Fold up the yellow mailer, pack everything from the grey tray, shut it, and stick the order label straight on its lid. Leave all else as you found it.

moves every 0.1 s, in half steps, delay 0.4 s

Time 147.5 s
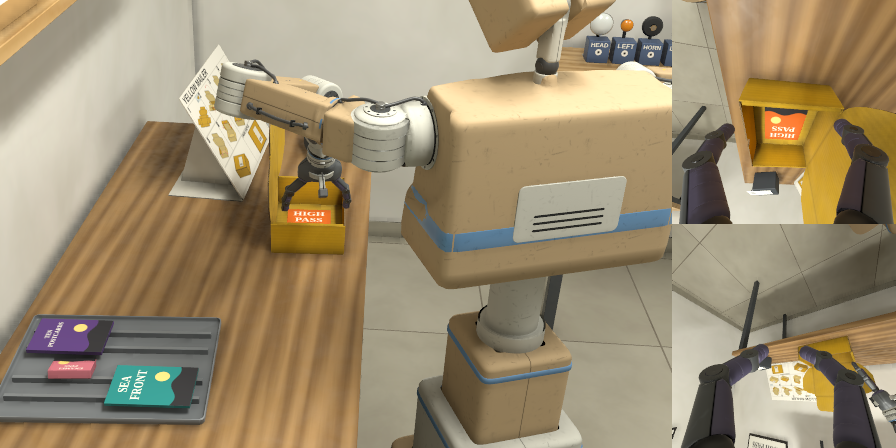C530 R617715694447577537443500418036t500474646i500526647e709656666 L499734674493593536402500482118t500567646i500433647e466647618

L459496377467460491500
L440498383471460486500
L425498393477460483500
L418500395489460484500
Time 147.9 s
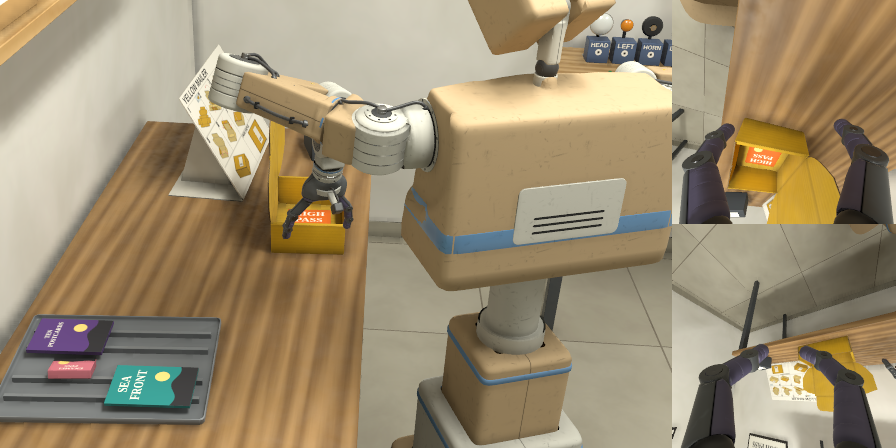C530 R617715694447577537443500418036t500474646i500526647e708656667 L500733647489597521409499459118t500567646i500433647e464642615

L418498399500460487500
L418498395506460492500
L423500396511460498500e538554314
L425500393512460507500e560530331
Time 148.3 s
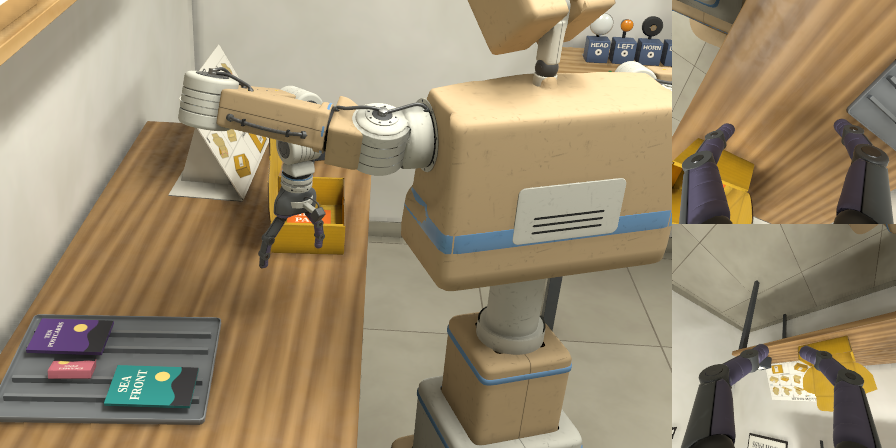C530 R617715694447577537443500418036t500474646i500526647e708656667 L484733620498600501427499431118t500567646i500433647e452644583

L421498392510460517500e570492358
L420498396508462526500e572464389
L420498399505462531500e566448417
L419496401500462530500e561452438
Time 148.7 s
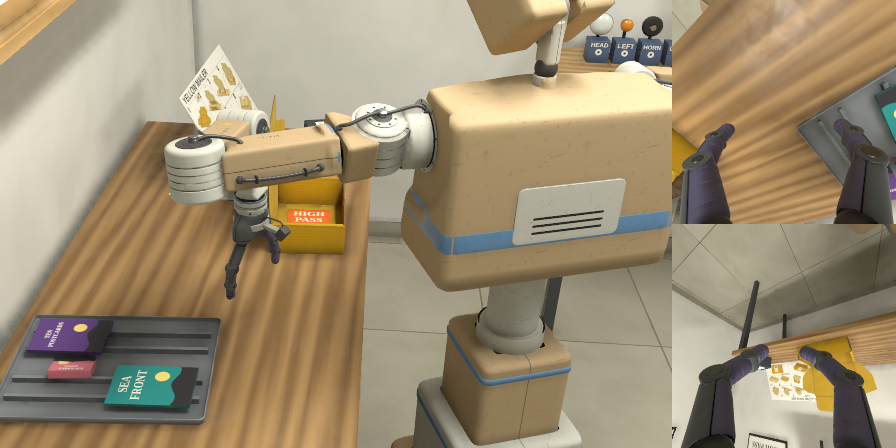C530 R617715693447577537443500418036t500474646i500526647e708656667 L469733601501600508448507415118t500567646i500433647e455653551

L420496403498462526500
L423504406498462523500
L433516416497468518500
L447540434498476513500
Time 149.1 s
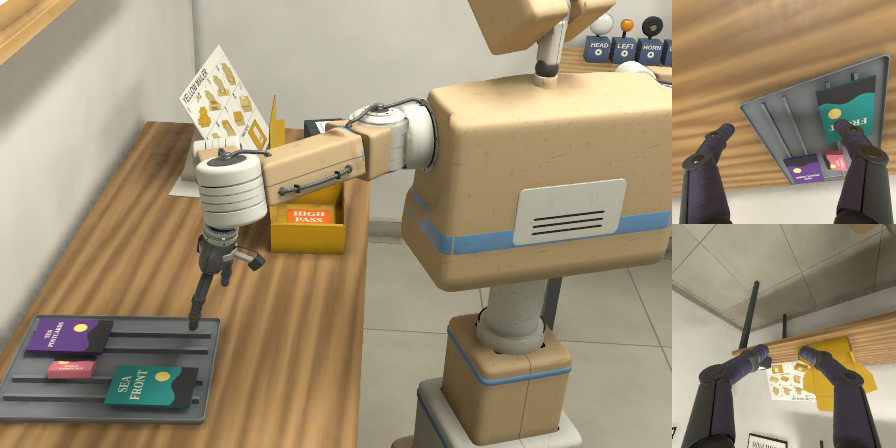C530 R617715693447577537443500418036t500474646i500526647e708656667 L449733576478597509476504403118t500567646i500433647e474645521

L463560455497482510500e501538496
L484564478e496542499
L496556492
L500530500
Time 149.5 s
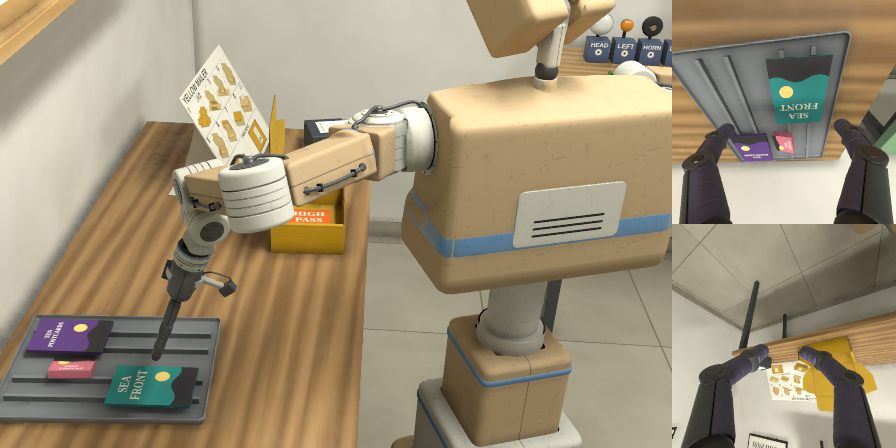C530 R617715693447577537443500418036t500474646i500526647e708656667 L435736559466594502498501400118t500567646i500433647e480645516

hold
L503498500
hold
L501500498
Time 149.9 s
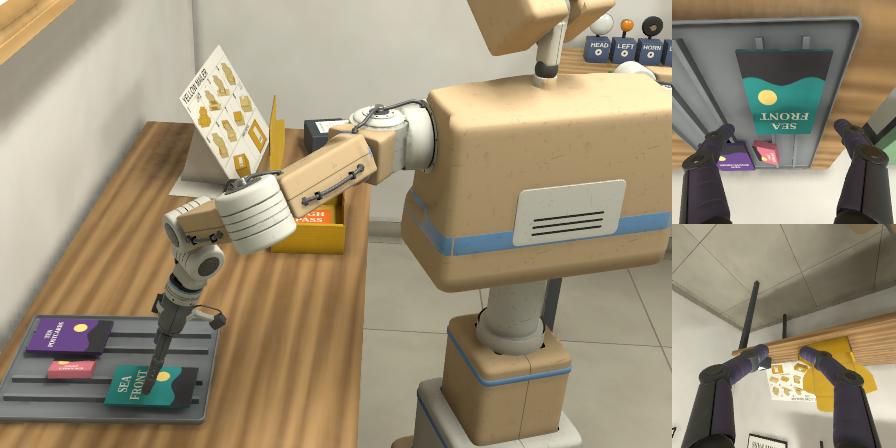C530 R617715693447577537443500418036t500474646i500526647e708656667 L431749555463593499503500400118t500567646i500433647e480652516

L500516500500502500500
L498532499500506500500
L498540496500506500500
L500538497502506501500
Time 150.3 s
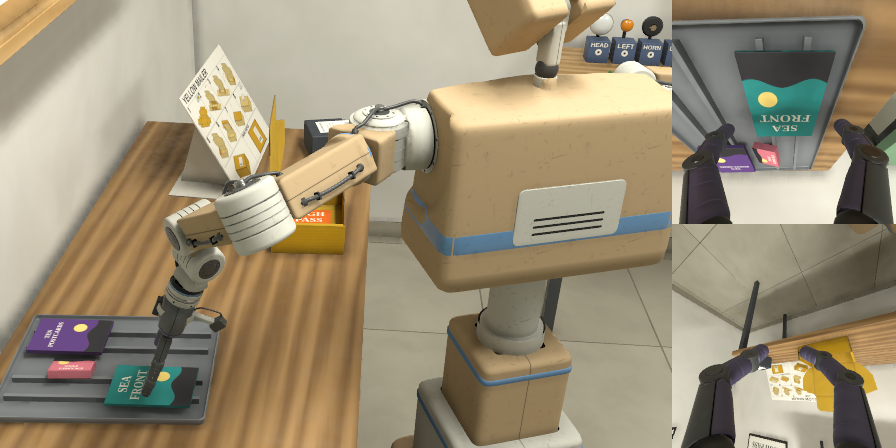C530 R617715694447577537443500418036t500474646i500526647e708656667 L431749555463593499503500400118t500567646i500433647e480653516

L501530498
L501520498e500516503
L501510498e502512501
Le503506500
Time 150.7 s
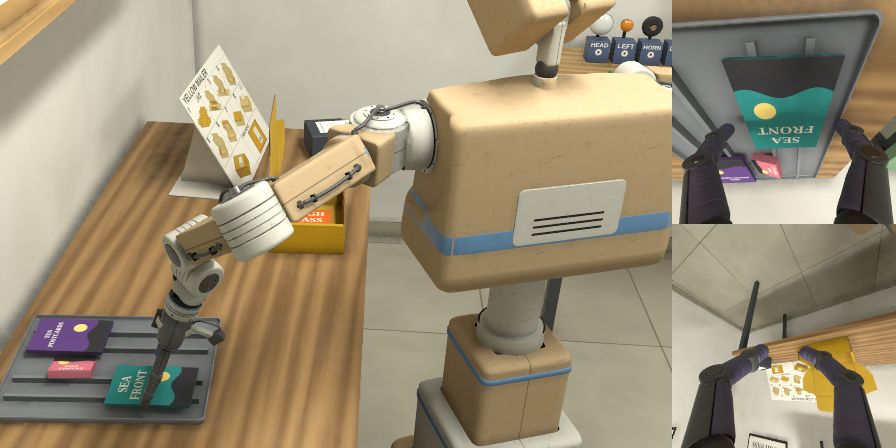C530 R617715694447577537443500418036t500474646i500526647e708656667 L430757555463593500500500400118t500567646i500433647e479656517

hold
hold
hold
hold
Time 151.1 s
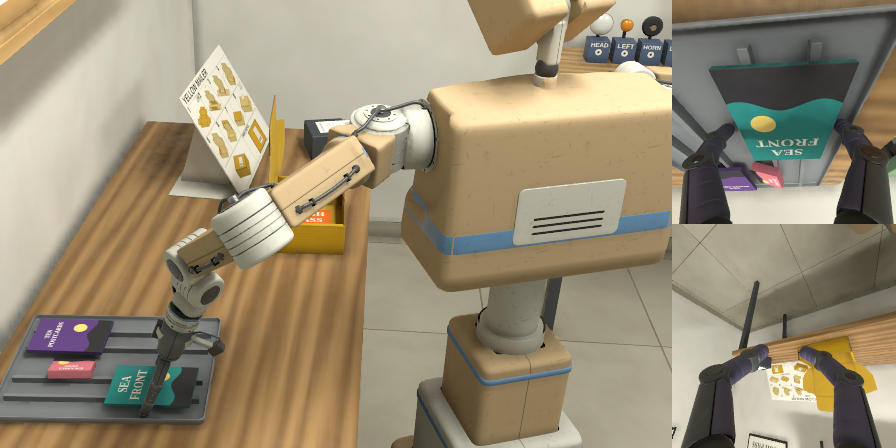C530 R617715693447577537443500418036t500474646i500526647e708656667 L430761555463593501499500400118t500567646i500433647e479659518

Lt500489500i500512500
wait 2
Lt500505500i500501500
Lt500501501i500507501
Lt500495502i500514502
Lt500487501i500520501
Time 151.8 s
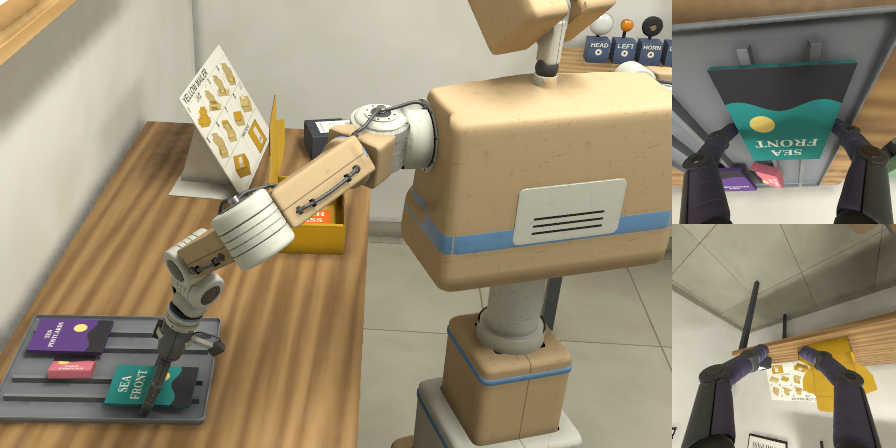C530 R617715693447577537443500418036t500474646i500526647e708656667 L430761555463593501499500400102t500560647i500441647e479659518

hold
Lt500486500i500518500
Lt500487501i500519500
L502484497
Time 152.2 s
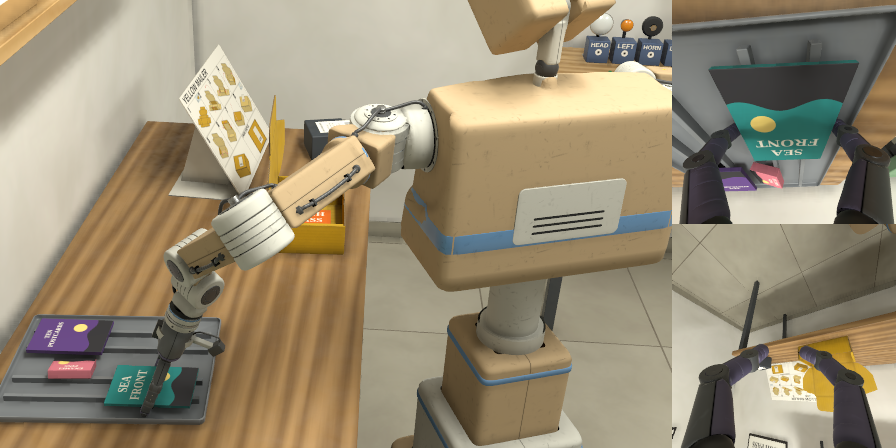C530 R617715694447577537443500418036t500474646i500526647e708656667 L430761555463593501499500400102t500562647i500444647e479659518

L502462497
L506440502
L508420509500502500500
L527424530500512497500e503462492
L557448564500526493500e491476506
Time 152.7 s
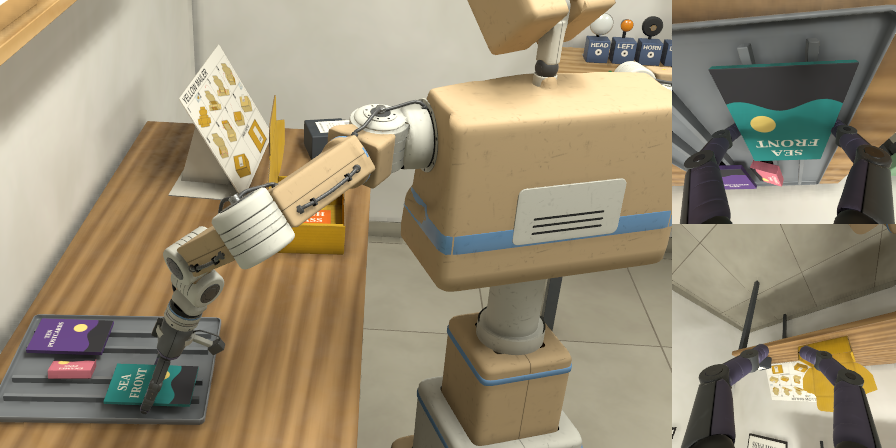C530 R617715694447577537443500418036t500474646i500526647e708656667 L430759555463593501499500400100t500561646i500444647e479659518

L576470589503534490500e474486518
L584478602503536485500e457492535
L589482605501538478500e438496556
L587484604499540474500e428500574
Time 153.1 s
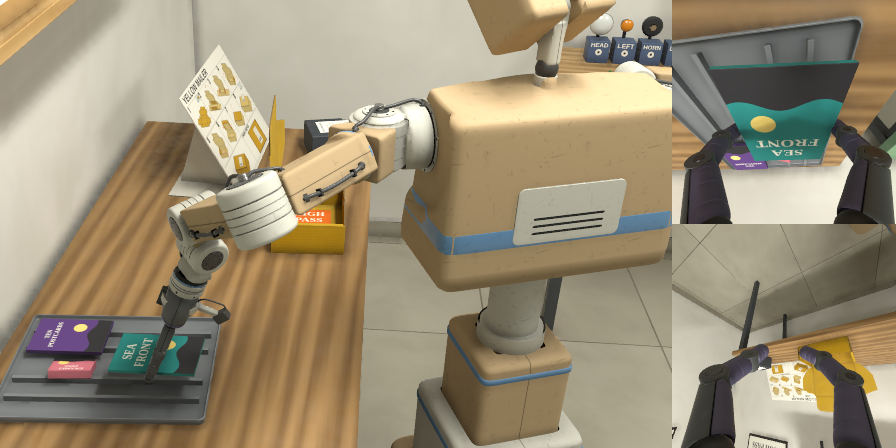C530 R617715693447577537443500418036t500474646i500526647e708656667 L434745560464593503492500400100t500561646i500445647e481650516

L586486603496540472500e421502596
L588484607490540470500e417510625
L589484608485540477500
L589482608482540487500
